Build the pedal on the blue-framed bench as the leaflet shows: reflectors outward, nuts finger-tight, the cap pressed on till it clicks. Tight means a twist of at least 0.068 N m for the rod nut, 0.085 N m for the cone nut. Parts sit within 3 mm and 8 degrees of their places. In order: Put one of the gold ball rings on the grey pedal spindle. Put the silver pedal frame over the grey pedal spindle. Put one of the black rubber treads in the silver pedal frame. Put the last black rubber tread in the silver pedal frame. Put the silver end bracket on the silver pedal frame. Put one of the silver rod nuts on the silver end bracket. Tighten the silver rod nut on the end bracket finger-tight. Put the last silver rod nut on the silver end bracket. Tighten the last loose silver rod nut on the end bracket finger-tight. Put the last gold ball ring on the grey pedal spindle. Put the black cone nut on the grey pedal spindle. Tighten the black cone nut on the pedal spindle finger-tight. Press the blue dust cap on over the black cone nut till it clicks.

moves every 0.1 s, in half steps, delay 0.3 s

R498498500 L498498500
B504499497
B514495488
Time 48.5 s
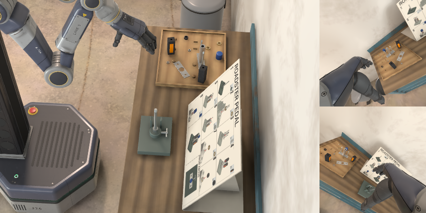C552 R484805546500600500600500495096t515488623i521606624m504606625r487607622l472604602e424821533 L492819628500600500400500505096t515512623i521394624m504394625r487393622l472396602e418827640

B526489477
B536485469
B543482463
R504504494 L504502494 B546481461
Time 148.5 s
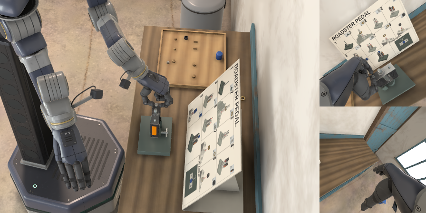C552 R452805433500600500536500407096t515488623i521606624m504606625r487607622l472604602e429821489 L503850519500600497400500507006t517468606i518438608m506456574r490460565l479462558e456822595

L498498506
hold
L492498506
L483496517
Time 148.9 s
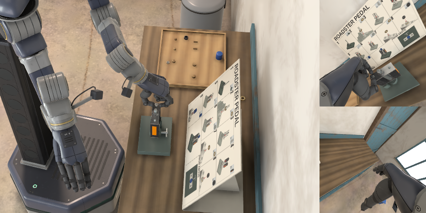C552 R452805433500600500536500407096t515488623i521606624m504606625r487607622l472604602e429821489 L503850519500600500400500506006t517468606i518438608m506456574r490460566l479461559e457822594

L481498519
L486498507
L492498494
L495498488
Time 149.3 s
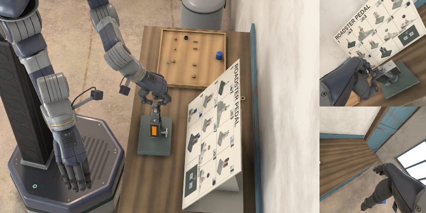C552 R452805433500600500536500407096t515488623i521606624m504606625r487607622l472604602e429821489 L501850521500600500400500506006t517468606i518438608m506456574r490460566l479461559e456823595

L495500486
L493500486
L491498486i501504498
L489498487
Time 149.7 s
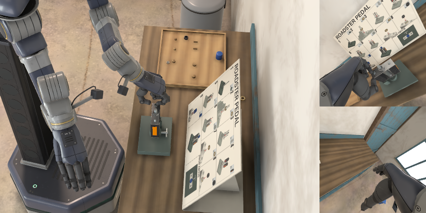C552 R453805433500600500536500407096t515488623i521606624m504606625r487607622l472604602e429821489 L500850520500600500400500505007t517468606i517435609m506456574r490460566l479461559e456822594

L491500490i501506497
L502500496
L516498499
L530500504i499499501
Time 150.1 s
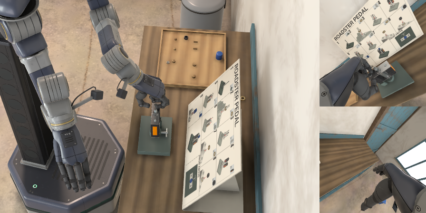C552 R452805433500600500536500407096t515488623i521606624m504606625r487607622l472604602e429821489 L499850517500600500400500506006t517468606i518437608m506456574r490460566l479461559e456821593

L530500506
L519500509
L507498514i500499500
L501498516t500499500
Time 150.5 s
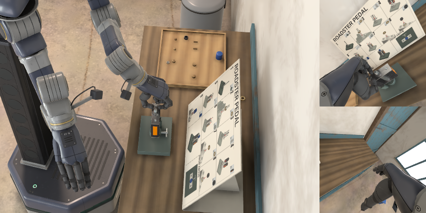C552 R452805433500600500536500407096t515488623i521606624m504606625r487607622l472604602e429821489 L504850517500600500400500506005t517468606i518439607m506456574r490460566l479461559e458820592

L501500518
L505500520t498499500
L507502520
L509502520t496497499
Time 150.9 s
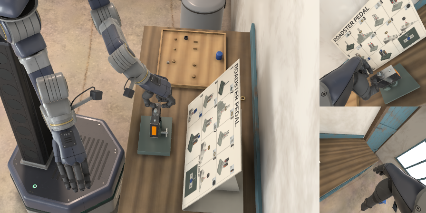C552 R452805433500600500536500407096t515488623i521606624m504606625r487607622l472604602e429821489 L504850518500600500400500506007t519469607i518438607m506456574r490460566l479461559e457821593

L507502516
L497500510
L480498505t501500499
L466496502t501501500
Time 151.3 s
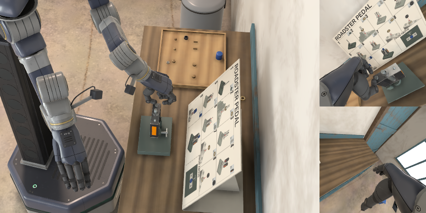C552 R452805433500600500536500407096t515488623i521606624m504606625r487607622l472604602e429821489 L506850522500600500400500506005t516468607i518438607m506456574r490460566l479461559e457822596

L466496498t501501500
L480498493
L492500492
L497500490
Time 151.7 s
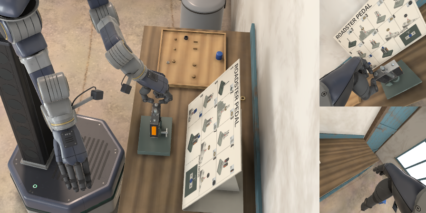C552 R452805433500600500536500407096t515488623i521606624m504606625r487607622l472604602e429821489 L500849522500600500400500506005t517468606i518438607m506456574r490460566l479461559e455823596

L497500486
L493500482
L489500483i500503500
L487500485
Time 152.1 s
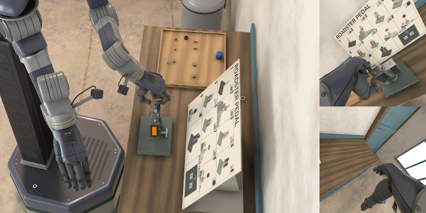C552 R453805433500600500536500407096t515488623i521606624m504606625r487607622l472604602e429821489 L500849520500600500400500505007t517468606i518436608m506456574r490460566l479461559e455822595

L491500490i501506499
L502500496
L518500501
L530500504i500499499
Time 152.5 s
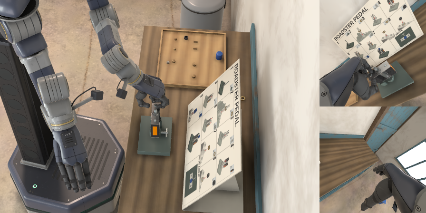C552 R452805432500600500536500407096t515488623i521606624m504606625r487607622l472604602e429821489 L499850517500600500400500506006t517468606i518437609m506456574r490460566l479461559e456821593

L530500506i500498500
L519500509
L505498512
L499498516
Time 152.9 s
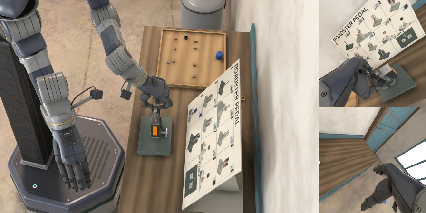C552 R452805433500600500536500407096t515488623i521606624m504606625r487607622l472604602e429821489 L504850517500600500400500506005t517468606i518439607m506456574r490460566l479461559e458820592

L501500518
L505500520
L507500522t497498499
L509502520
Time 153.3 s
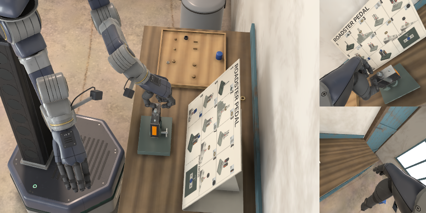C552 R452805432500600500536500407096t515488623i521606624m504606625r487607622l472604602e429821489 L504850518500600500400500506007t520469607i518438608m506456574r490460566l479461559e457821593

L507502516t497497499
L499500510t499497499
L482498505t501500500
L464496502
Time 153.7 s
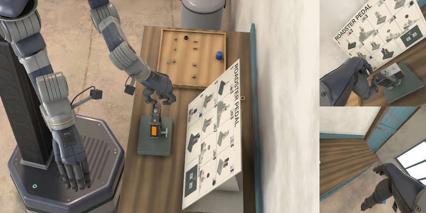C552 R452805433500600500536500407096t515488623i521606624m504606625r487607622l472604602e429821489 L505850522500600500400500506006t517468606i518438608m506456574r490460566l479461559e457822595

L464496498
L480498493
L492500492
L497500490
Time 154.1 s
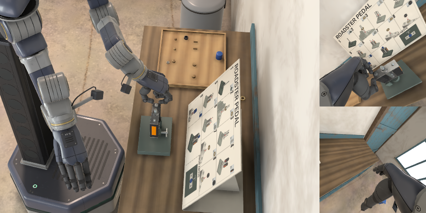C552 R452805433500600500536500407096t515488623i521606624m504606625r487607622l472604602e429821489 L501850522500600500400500506005t517467606i518438608m506456574r490460566l479461559e455823596

L497500486
L493500484i500502499
L489500487
L487500489i500505498
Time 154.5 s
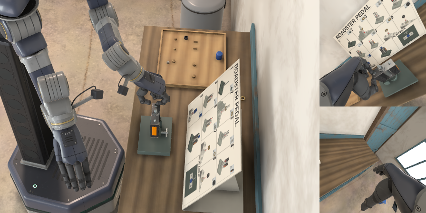C552 R453805433500600500536500407096t515488623i521606624m504606625r487607622l472604602e429821489 L500849520500600500400500505006t517468606i518436608m506456574r490460566l479461559e455823595

L491500490i501506498
L500500494i501507498
L514500499
L530500504i500499500
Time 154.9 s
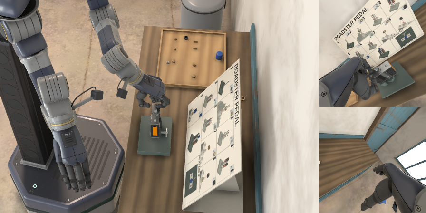C552 R452805433500600500536500407096t515488623i521606624m504606625r487607622l472604602e429821489 L499849517500600500400500505007t518468606i517434609m506456574r490460566l479461559e456822593

L531500508
L519500511i500498501
L507498512
L501500516
